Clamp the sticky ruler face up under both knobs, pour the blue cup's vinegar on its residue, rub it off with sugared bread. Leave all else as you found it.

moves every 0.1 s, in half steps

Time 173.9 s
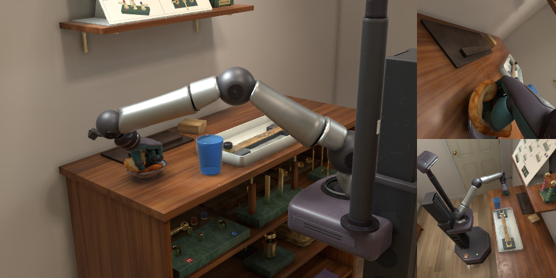C520 R451655617522597503546487588000t517539606i519553608m506545563r490543556l478542551e514582581

R501436494501500507500t501504498i501495498
R502422492500500513500
R502414492499502520500
R501412494499502522500i501495497
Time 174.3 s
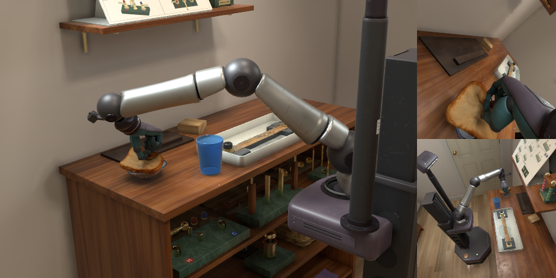C520 R451643616515599503547490588000t517539606i519552608m506545563r490543556l478542551e519576580

R501414494499502522500t501505498
R503430495500500518500
R503448495500500513500
R504470497500500509500
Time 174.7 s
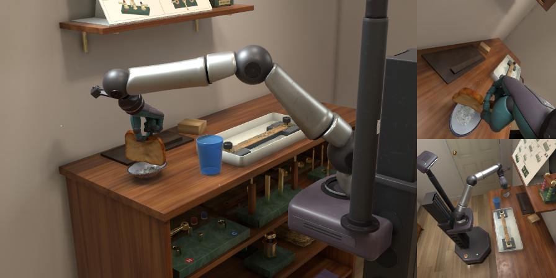C520 R450630615504600503548496587000t518539606i519552608m506545563r490543556l478542551e525568580

Ri501494497
hold
hold
Rt501506497
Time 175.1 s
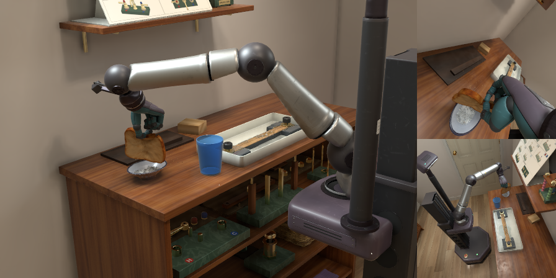C520 R450629615502600503549497587000t517538606i519552608m506545563r490543556l478542551e526567579

hold
hold
hold
hold
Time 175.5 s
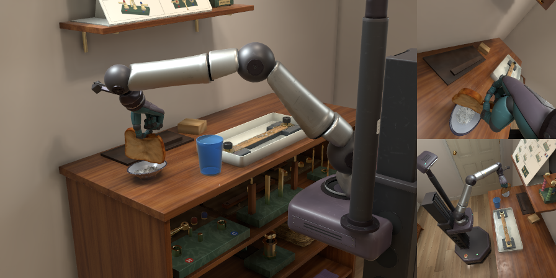C520 R450629615502600503549497587000t517538606i519552608m506545563r490543556l478542551e526567579

hold
hold
hold
hold
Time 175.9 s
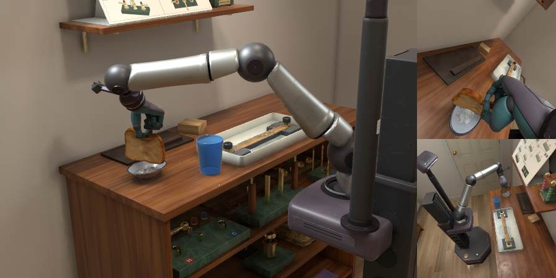C520 R450629615502600503549497587000t517538606i519552608m506545563r490543556l478542551e526567579

hold
hold
hold
hold
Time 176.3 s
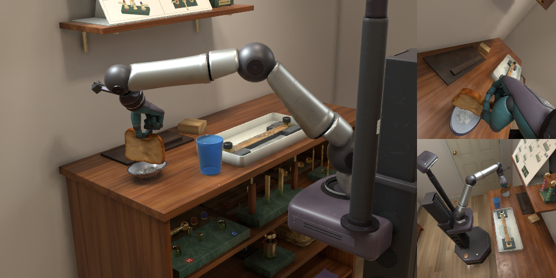C520 R450629615502600503549497587000t517538606i519552608m506545563r490543556l478542551e526567579

hold
hold
hold
hold
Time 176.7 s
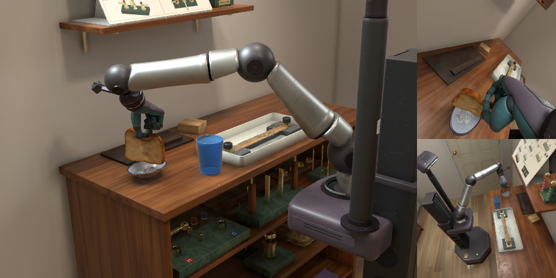C520 R450629615502600503549497587000t517538606i519552608m506545563r490543556l478542551e526567579

hold
hold
hold
hold
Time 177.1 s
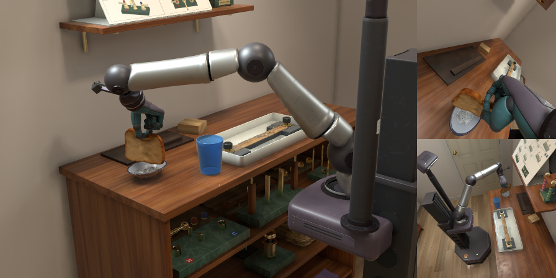C520 R450629615502600503549497587000t517538606i519552608m506545563r490543556l478542551e526567579

hold
hold
hold
hold
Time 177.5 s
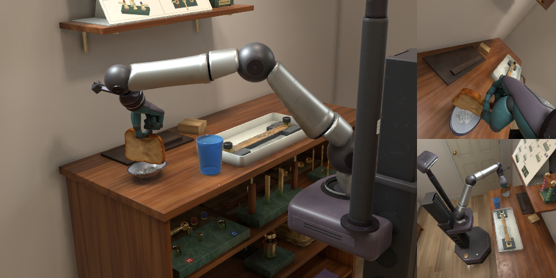C520 R450629615502600503549497587000t517538606i519552608m506545563r490543556l478542551e526567579

hold
hold
hold
hold
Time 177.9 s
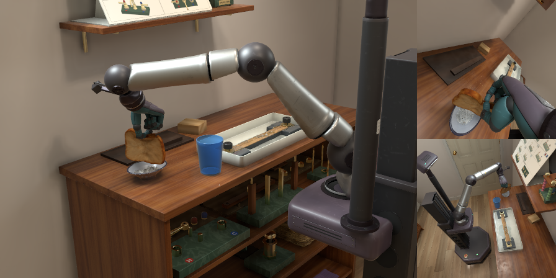C520 R450629615502600503549497587000t517538606i519552608m506545563r490543556l478542551e526567579

hold
hold
hold
hold
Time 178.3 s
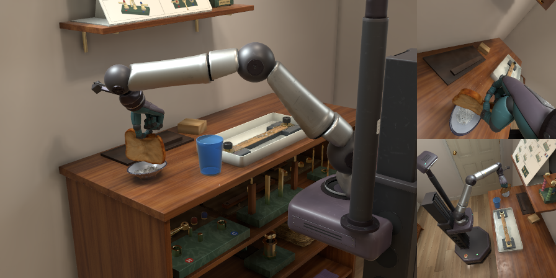C520 R450629615502600503549497587000t517538606i519552608m506545563r490543556l478542551e526567579

hold
hold
hold
hold
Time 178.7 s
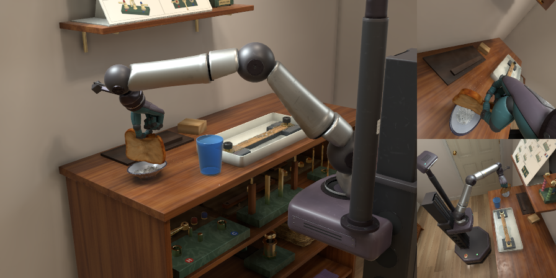C520 R450629615502600503549497587000t517538606i519552608m506545563r490543556l478542551e526567579

hold
hold
hold
hold
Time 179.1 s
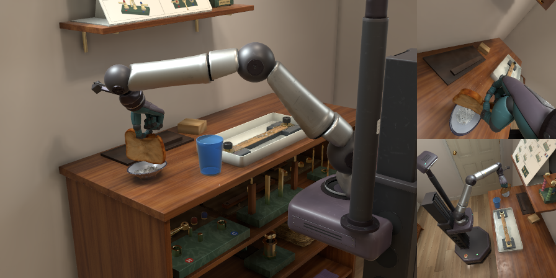C520 R450629615502600503549497587000t517538606i519552608m506545563r490543556l478542551e526567579

hold
hold
hold
hold
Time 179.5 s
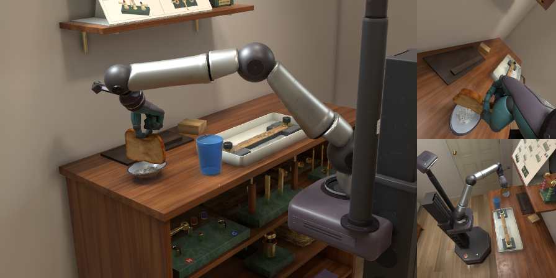C520 R450629615502600503549497587000t517538606i519552608m506545563r490543556l478542551e526567579

hold
hold
hold
hold
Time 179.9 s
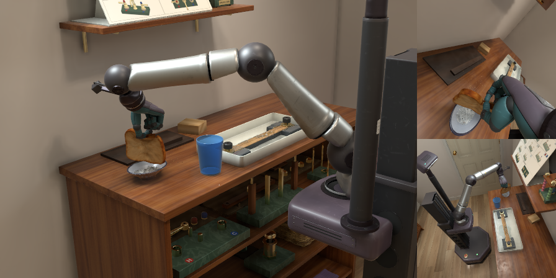C520 R450629615502600503549497587000t517538606i519552608m506545563r490543556l478542551e526567579

hold
hold
hold
hold
